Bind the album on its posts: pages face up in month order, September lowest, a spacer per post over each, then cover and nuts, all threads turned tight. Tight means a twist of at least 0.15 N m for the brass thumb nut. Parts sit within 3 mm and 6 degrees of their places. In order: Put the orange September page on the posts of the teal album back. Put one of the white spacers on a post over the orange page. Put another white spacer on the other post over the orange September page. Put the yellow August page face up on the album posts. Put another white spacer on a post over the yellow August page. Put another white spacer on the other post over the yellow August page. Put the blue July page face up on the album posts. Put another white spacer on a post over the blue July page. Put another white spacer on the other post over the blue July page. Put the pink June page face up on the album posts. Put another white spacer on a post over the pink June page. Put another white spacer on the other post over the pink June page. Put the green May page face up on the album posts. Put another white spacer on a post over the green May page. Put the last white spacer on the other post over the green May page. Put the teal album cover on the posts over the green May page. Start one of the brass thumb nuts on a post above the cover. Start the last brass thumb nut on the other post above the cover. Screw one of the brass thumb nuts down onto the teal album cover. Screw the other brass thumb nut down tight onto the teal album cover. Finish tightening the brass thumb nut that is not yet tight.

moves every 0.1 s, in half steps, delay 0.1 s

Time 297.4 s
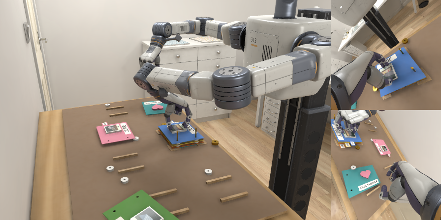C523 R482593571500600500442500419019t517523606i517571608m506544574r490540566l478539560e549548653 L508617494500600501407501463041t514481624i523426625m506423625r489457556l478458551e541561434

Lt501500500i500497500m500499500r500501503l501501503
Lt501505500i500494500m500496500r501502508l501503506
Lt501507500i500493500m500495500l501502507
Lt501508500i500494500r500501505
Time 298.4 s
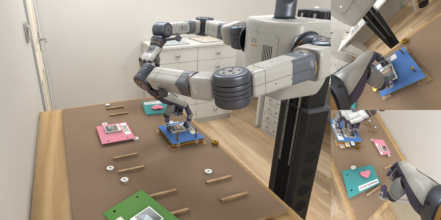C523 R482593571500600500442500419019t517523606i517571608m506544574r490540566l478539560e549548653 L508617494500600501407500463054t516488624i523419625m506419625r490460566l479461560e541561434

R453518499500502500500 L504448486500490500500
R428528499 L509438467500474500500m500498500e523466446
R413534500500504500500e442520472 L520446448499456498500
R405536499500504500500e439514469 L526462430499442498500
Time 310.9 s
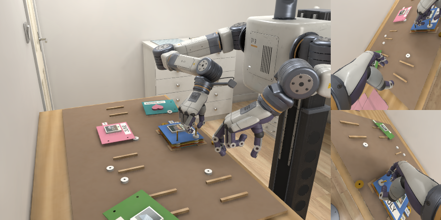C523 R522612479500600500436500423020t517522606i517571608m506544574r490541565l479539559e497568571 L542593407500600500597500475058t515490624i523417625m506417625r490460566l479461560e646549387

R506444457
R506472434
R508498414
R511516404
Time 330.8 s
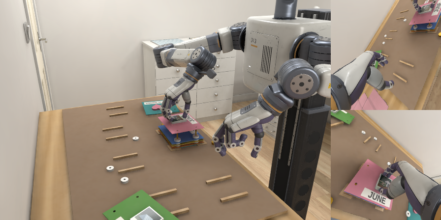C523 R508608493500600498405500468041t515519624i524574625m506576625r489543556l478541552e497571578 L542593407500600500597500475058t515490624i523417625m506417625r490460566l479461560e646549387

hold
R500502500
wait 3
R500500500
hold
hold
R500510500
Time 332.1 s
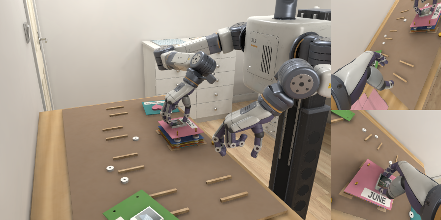C523 R508613493500600498405500468041t515519624i524574625m506576625r489543556l478541552e498573578 L542593407500600500597500475058t515490624i523417625m506417625r490460566l479461560e646549387

R500514500
hold
Rt501513498l500500499
R500502500t501509499i500498500m500495499r500499501l501499501
Rt501500500i500503500m500501500r501498505l501499504
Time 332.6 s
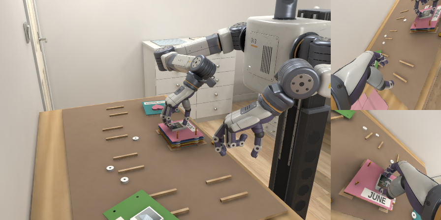C523 R508615493500600498405500468041t515519624i524574625m506576625r490542557l478541552e498574578 L542593407500600500597500475058t515490624i523417625m506417625r490460566l479461560e646549387

Rt500495500i500507500m500504500r500499506l501499505
Rt500494500i500508500m500505500r500499504l500499504
Rt500493500r500500502
Rt500494500i500502500r500500502l500500502
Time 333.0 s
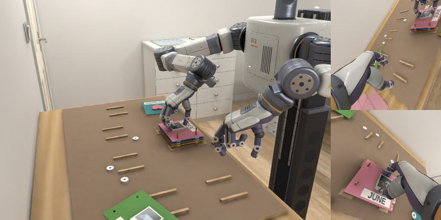C523 R508615493500600498405500468052t515514624i524581625m506581625r490541562l478540557e498574578 L542593407500600500597500475058t515490624i523417625m506417625r490460566l479461560e646549387

Rt500494500r500500502
Ri500499500r500500502l501500502
Rt501499500r500500502
Rt500502500
Rr500499501l500499501
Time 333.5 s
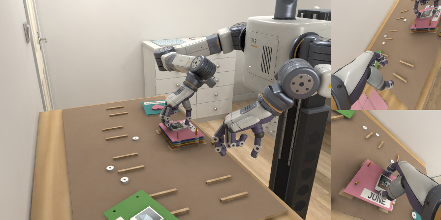C523 R508615493500600498405500468055t515511624i524581625m506581625r490541565l479540559e498574578 L542593407500600500597500475058t515490624i523417625m506417625r490460566l479461560e646549387

Rt500502500
hold
R498492501t500499500i500503500m500502500
R495472507499498498500
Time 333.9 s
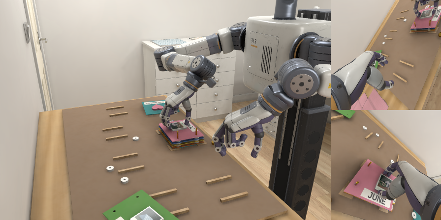C523 R508614493500600498405500468055t515512624i524581625m506582625r490540566l478539560e498574578 L542593407500600500597500475058t515490624i523417625m506417625r490460566l479461560e646549387

R488458520496494498500
R477456542492490499500
R466468563488484497500t500510500i500490500m500490500
R456484579485480497500t500504500i500498500m500499500e535478649
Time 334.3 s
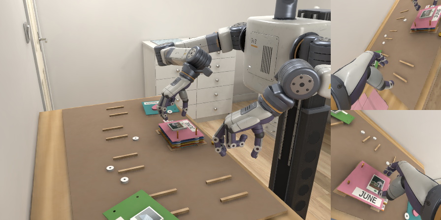C523 R503606500502600493408499461054t515512624i524581625m506581625r490540566l478539560e499570593 L542593407500600500597500475058t515490624i523417625m506417625r490460566l479461560e646549387

R455504582483478495500i500498500m500498500
R464522567488482497500t500504500i500495500m500495500
R473532547490488497500t500504500i500495500m500495500
R486534521i500495500m500495500
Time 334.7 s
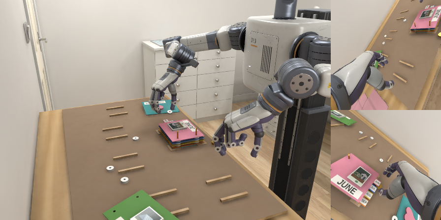C523 R495610515506598484414497449041t515519624i524575625m506575625r490540566l478539560e510568618 L542593407500600500597500475058t515490624i523417625m506417625r490460566l479461560e646549387

R494528505t500500501i500499500m500499500
R498516501t500505500i500497500m500497500r500500499l501501499
Rt500501500i500498500m500498500r500500501l501500500
Rt500505499i500497500m500497500r500501500
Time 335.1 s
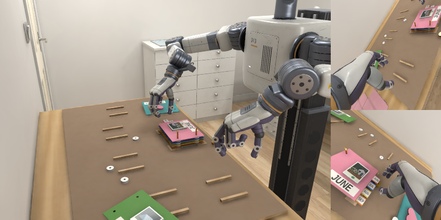C523 R495613515506598484414497449035t515522624i524572625m506572625r490540566l479539559e511569620 L542593407500600500597500475058t515490624i523417625m506417625r490460566l479461560e646549387

Rt500501500i500499500m500499500r500500501
R500500497500498500500t500500501m500501500
Rt500499500i500501500m500501500
R500500500
hold
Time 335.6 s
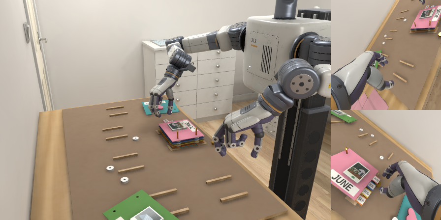C523 R495613515506598484414497449035t515522624i524572625m506572625r490540566l479539560e511569620 L542593407500600500597500475058t515490624i523417625m506417625r490460566l479461560e646549387

R500504500
R502516499
R503526498
R503530498
R502530496
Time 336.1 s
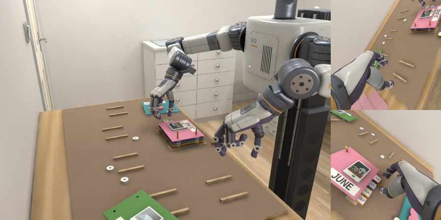C523 R495618515506598484414497448035t515522624i524572625m506572625r490540566l479539560e512571619 L542593407500600500597500475058t515490624i523417625m506417625r490460566l479461560e646549387

R502530496
R502524496
R502520496
R500512497
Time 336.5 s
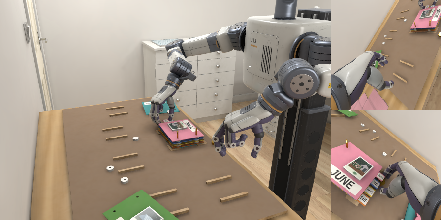C523 R496623514506598484414497449035t515522624i524572625m506572625r490540566l479539560e512574619 L542593407500600500597500475058t515490624i523417625m506417625r490460566l479461560e646549387

R500506500
hold
hold
Rt500504500i500495500m500495500
hold
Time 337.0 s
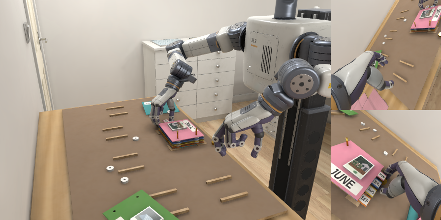C523 R496624514506598484414497449035t515522624i524572625m506572625r490540566l479539560e512575619 L542593407500600500597500475058t515490624i523417625m506417625r490460566l479461560e646549387

Rt500504500i500495500m500495500
Rt500504500i500495500m500495500
Ri500495500m500495500
Rt500503500i500495500m500495500
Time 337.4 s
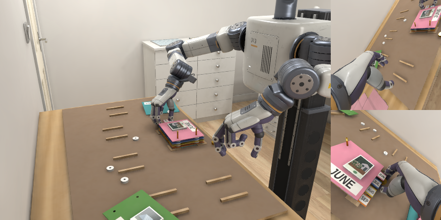C523 R496624514506598484414497449022t515528624i524564626m506565625r490540566l479539560e512575619 L542593407500600500597500475058t515490624i523417625m506417625r490460566l479461560e646549387

Rt500504500i500499500m500495500
Rt500499500m500495500
Rm500494500
Rt500503499i499496499m500498499
